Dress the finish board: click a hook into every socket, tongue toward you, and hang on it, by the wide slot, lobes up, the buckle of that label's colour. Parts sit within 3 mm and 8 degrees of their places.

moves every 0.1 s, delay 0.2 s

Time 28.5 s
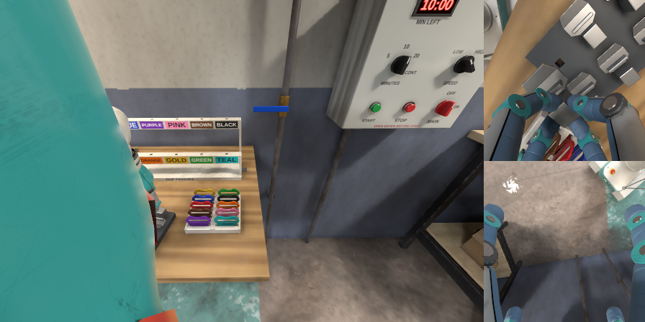C535 R622484250501600500444501583126t500427623i572500623m500572623r428500623e603461188 L440586326500600500402500519013t500513622i514500622m500487623r486500622e379519286 E555535

L532487540500496500500
L532487540500495500500
L532487540500495500500e535513537
L532487540501495500500
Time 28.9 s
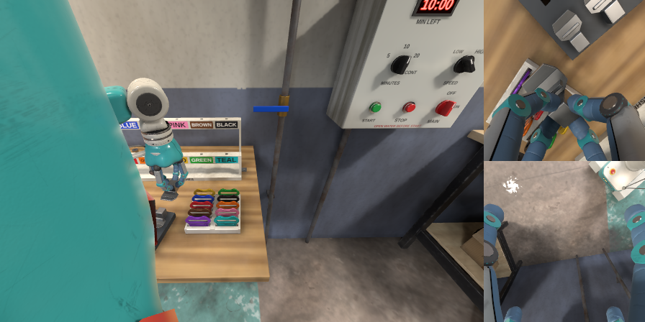C535 R622485250501600500444501583126t500427623i572500623m500572623r428500623e603461187 L453579342500600500401500514013t500513622i514500622m500487623r486500622e389526303 E555535

L532487540501494500500
L531488539500495499500e533496537
L530490540500496499500e531490538
L528493542501496500500e533490534
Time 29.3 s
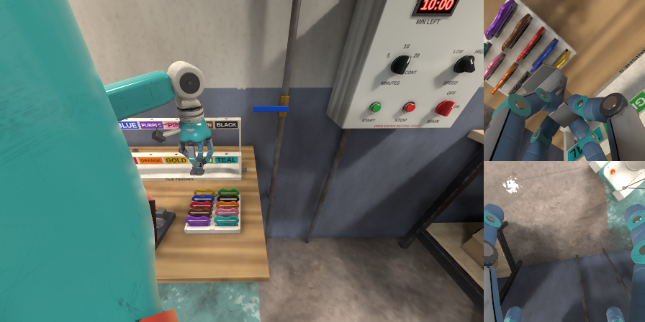C535 R622485250501600500444501583126t500427623i572500623m500572623r428500623e603461187 L468573360500600500400500505013t500513622i514500622m500487623r486500622e405530319 E555535

L525497540e534493526
L520499536500499500500
L514500526
L508500516
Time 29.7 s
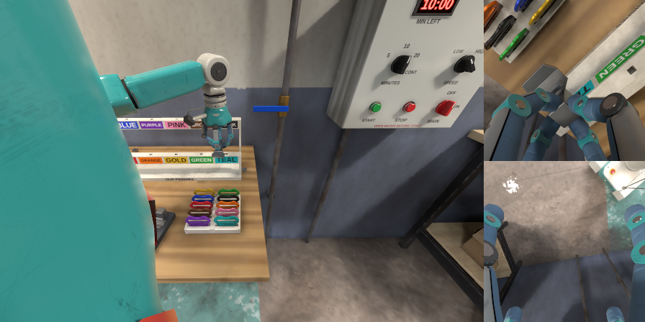C535 R622484250501600500444501583126t500427623i572500623m500572623r428500623e603461187 L480572378500600500400500501013t500513622i514500622m500487623r486500622e419526334 E555535

L503500507
L500499502
hold
hold
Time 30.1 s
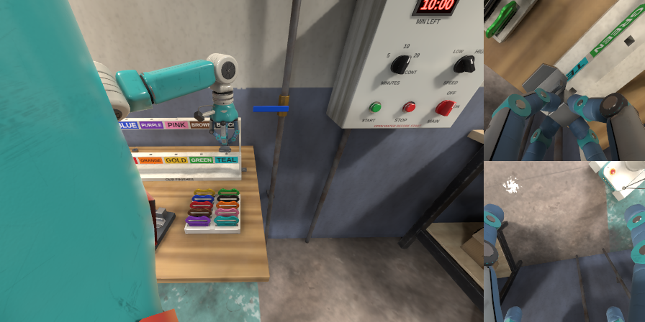C535 R622485250501600500444501583126t500427623i572500623m500572623r428500623e603461187 L483572384500600500400500501013t500513622i514500622m500487623r486500622e427524338 E555535

hold
hold
L499498498m500542454r541500459
hold
